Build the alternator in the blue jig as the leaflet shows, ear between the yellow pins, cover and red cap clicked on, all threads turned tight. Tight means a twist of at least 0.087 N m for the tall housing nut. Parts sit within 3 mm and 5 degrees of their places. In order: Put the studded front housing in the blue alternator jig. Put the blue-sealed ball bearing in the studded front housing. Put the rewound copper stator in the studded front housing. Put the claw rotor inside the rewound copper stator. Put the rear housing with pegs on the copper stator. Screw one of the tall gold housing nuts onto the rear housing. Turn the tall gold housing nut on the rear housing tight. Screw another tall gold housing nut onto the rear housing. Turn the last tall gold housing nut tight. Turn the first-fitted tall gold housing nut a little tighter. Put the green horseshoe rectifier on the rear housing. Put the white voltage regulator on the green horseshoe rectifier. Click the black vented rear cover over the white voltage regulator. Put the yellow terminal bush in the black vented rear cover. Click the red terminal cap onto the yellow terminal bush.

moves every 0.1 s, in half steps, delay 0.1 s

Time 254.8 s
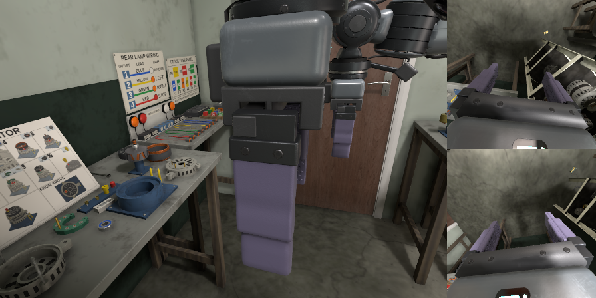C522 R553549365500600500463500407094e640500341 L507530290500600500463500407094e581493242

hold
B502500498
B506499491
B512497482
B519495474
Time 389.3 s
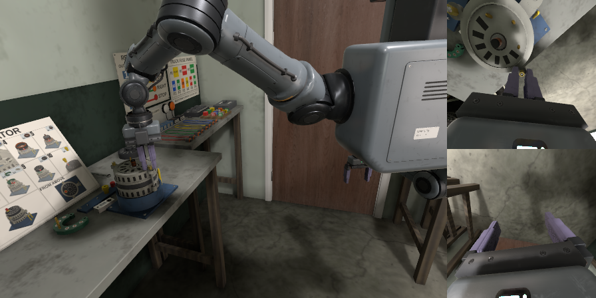C522 R652663516500600500400500495094e666614426 L438577413500600501594500533016e487487359

L500500500498394499500e498502503
L500500500500394500500
L500500500499396502500e502494504
L500500500500396500500
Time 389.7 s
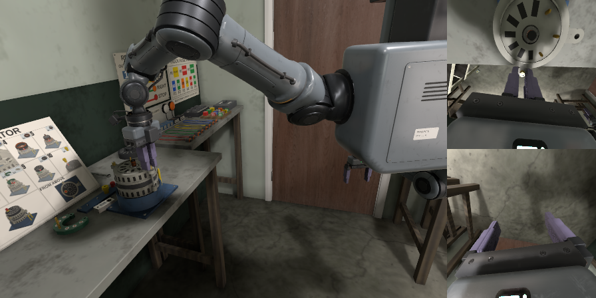C522 R652663516500600500400500495094e666614426 L438577413500600500541500591016e486489358

L500500500500396500500e498504499
L502502501500394500500e500496504
L502502501500394500500
L500500500500396500500e501496503
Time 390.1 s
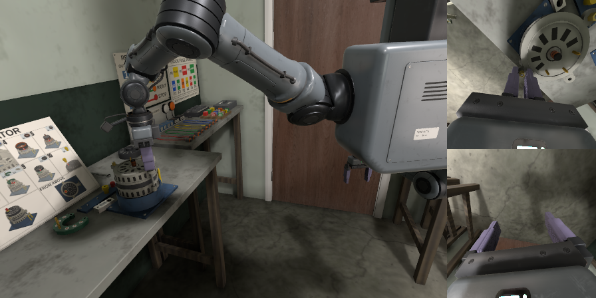C522 R652663516500600500400500495094e666614426 L439577413500600500463500593016e486488358

L500500500500396500500
L500500500500394500500e497504501
L500500500500394500500e502494504
L500500500500396500500
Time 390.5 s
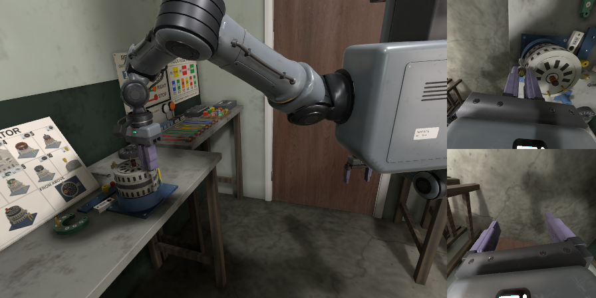C522 R652663516500600500400500495094e666614426 L439577413500600500407500538016e486489358

L500500500500396500500e498502499
L500500500501394498500e501498503
L500500500500394500500e500500500
L500500500500396500500e501496503
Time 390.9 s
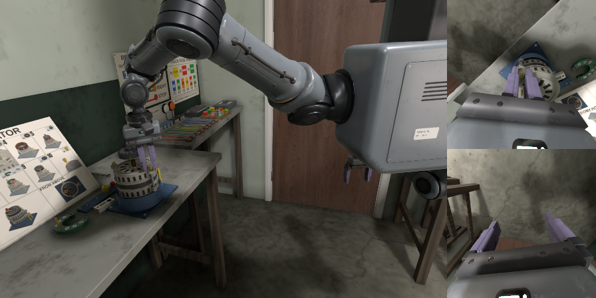C522 R652663516500600500400500495094e666614426 L439577413500600500409500459016e486488358

L500500500500396500500
L500500500500402500500
L499500502500440500500
L500500500500480500500
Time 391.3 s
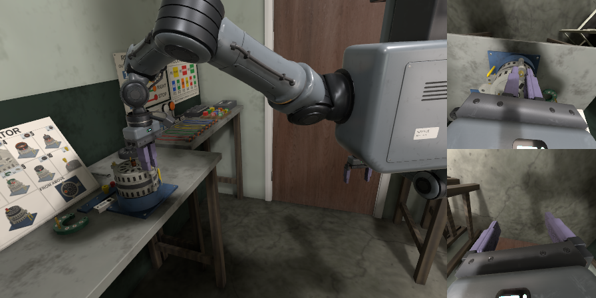C522 R652663516500600500400500495094e666614426 L439577413500600500459500409016e485490358

hold
hold
L500500500500500500484
hold
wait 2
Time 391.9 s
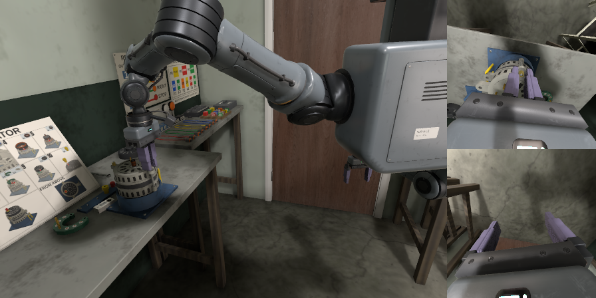C522 R652663516500600500400500495094e666614426 L439577413500600500463500407016e485491357

hold
hold
L498500499500508500500
L498500499500546500500
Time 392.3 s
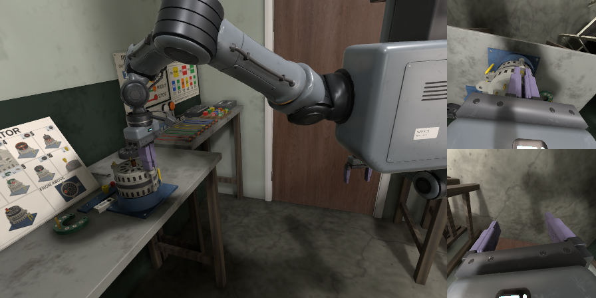C522 R652663516500600500400500495094e666614426 L439577413500600500462500407009e485491357

L498500499500584500500
L498500499500602500500
L498500499500606500500
L498500499500608500500
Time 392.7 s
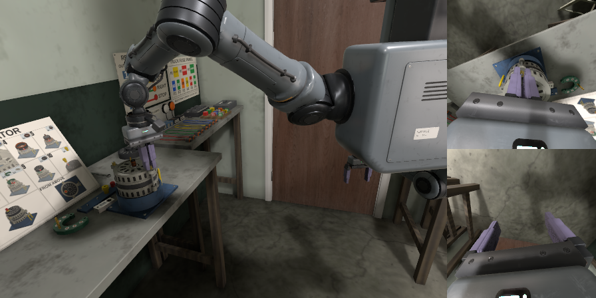C522 R653663516500600500400500495094e666614426 L439577413501600500415501447009e486487359

L498500499499608502500
L498500499499608502500e508482510
L499500497500606500500e505492503
L501500498500606500500e503494502
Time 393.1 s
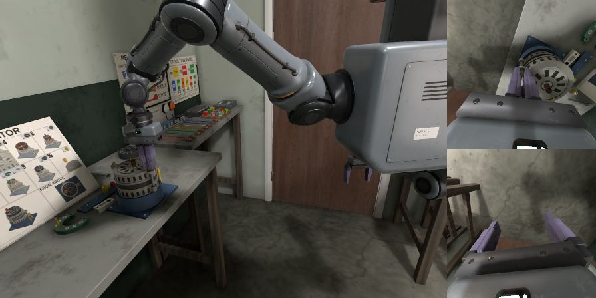C522 R653663516500600500400500495094e666614426 L439577413500600500404500526009e488483362

L501500498500606500500e501500498
L501500498500606500500
L501500498500606500500e500500500
L499500497500606500500
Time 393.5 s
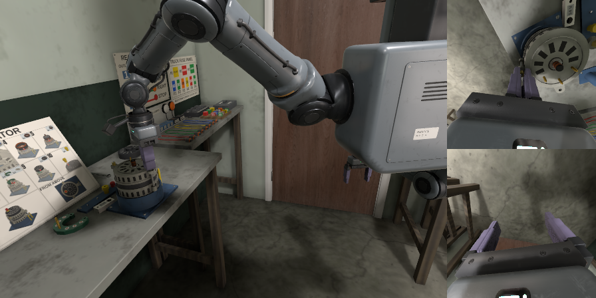C522 R652663516500600500400500495094e666614426 L438577413500600500453500588009e488482362

L501500498500606500500e500500500
L501500498500606500500e499504497
L501500498500606500500e498506496
L499500497500606500500e499502497
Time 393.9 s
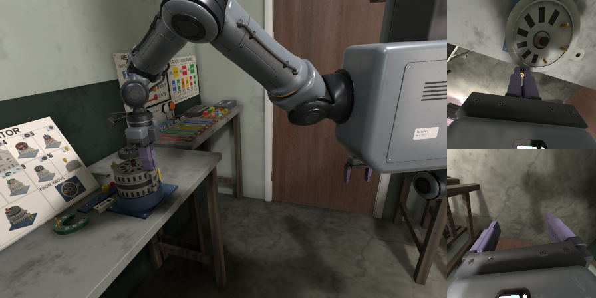C522 R652663516500600500400500495094e666614426 L438577413500600500532500595009e488482362

L499500497500606500500e501496503
L499500497500606500500e500500500
L499498497500606500500
L499498497500606500500e500502500
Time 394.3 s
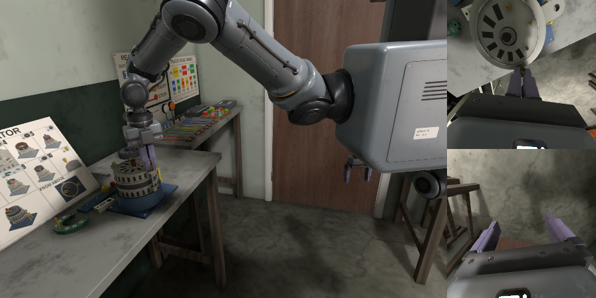C522 R653663516500600500400500495094e666614426 L439577413500600500591500542009e488482362

L499498497500604500500e498504499
L499498497500606500500e500500500
L499498497500606500500e502498501
L499498497499606502500
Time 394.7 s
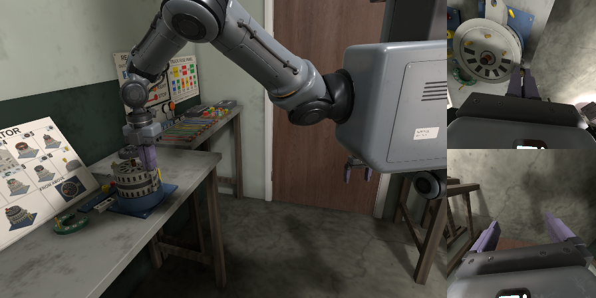C522 R653663516500600500400500495094e666614426 L439577413500600501593500463009e489482362

L499498497499598502510
L499498497500560500507
L499498497500522500500
hold
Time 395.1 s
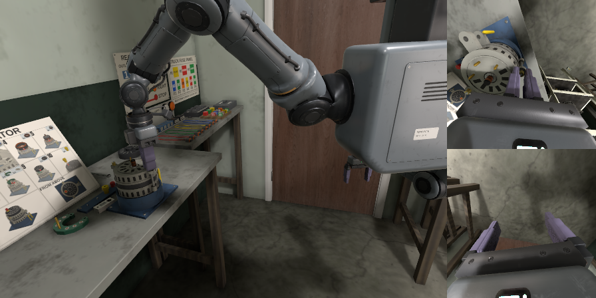C522 R652663516500600500400500495094e666614426 L438577413500600501558501419019e490479364

L500500500498492499500
L501502503498454499500e491514492
L501502503500414500500
L500500500500398500500
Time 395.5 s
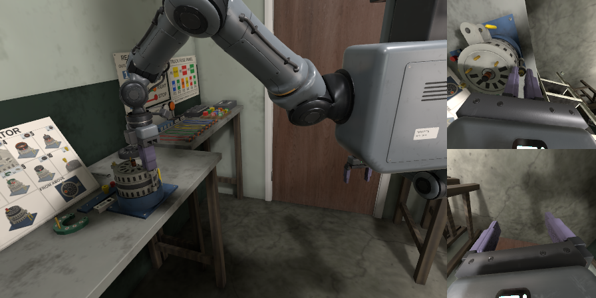C522 R652663516500600500400500495094e666614426 L439577413500600500575500434016e489480364

L499500497500396500500
L500500500500396500500
L499500502500394500500e488528485
L499500502500394500500
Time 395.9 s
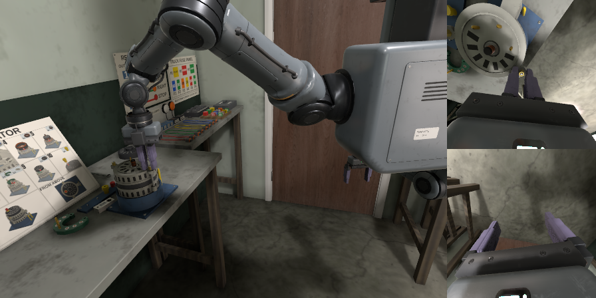C522 R652663516500600500400500495094e666614426 L438577413500600501600500508016e487485360

L500500500500396500500
L500500500497396501500e499500502
L500500500498394499500
L500500500500394500500e500500500
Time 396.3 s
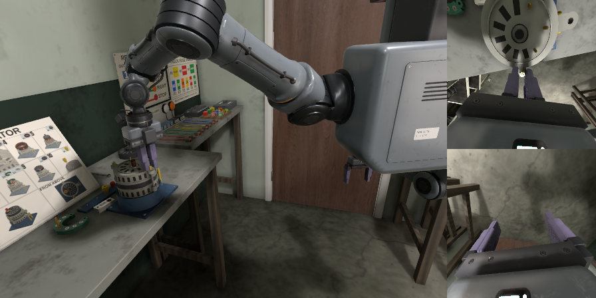C522 R652663515500600500400500495094e666614426 L438577413500600500563500578016e486489358

L500502500500396500500e502496501
L501502498500396500500
L502500501500396500500e500498500
L502500501500394500500
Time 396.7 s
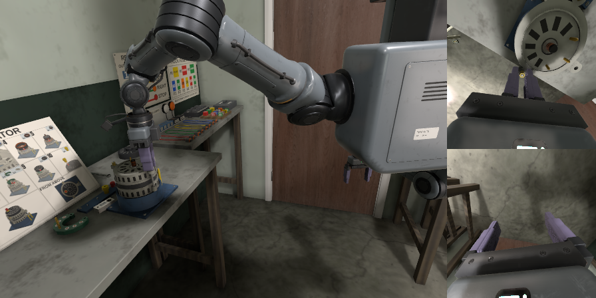C522 R652663516500600500400500495094e666614426 L438577413500600500488500599016e485489358

L500500500500394500500e501496503
L500500500500396500500e501494505
L500500500498396499500
L500500500500394500500e499500502
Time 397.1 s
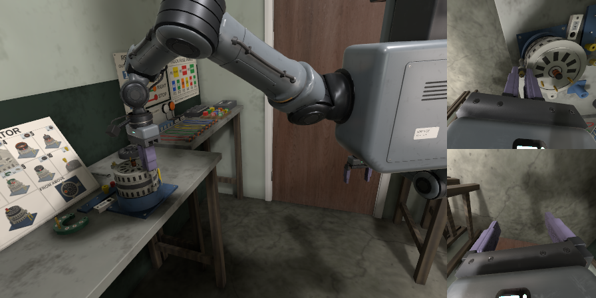C522 R652663516500600500400500495094e666614426 L439577412500600500420500560016e486488358

L500500500500394500500
L500500500500396500500e502496501
L499500502500396500500e502494504
L500500500500394500500
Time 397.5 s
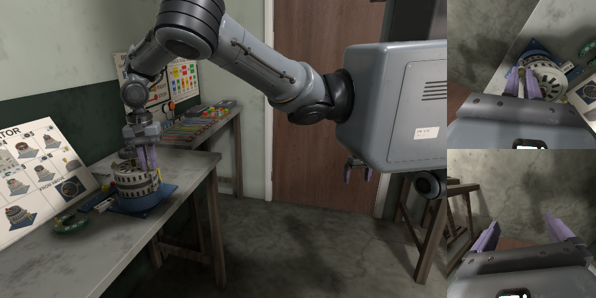C522 R652663516500600500400500495094e666614426 L438577413500600500401500484016e485489358

L500500500500394500500e500500500
L500500500500396500500
L500500500500404500500
L500500500500440500500
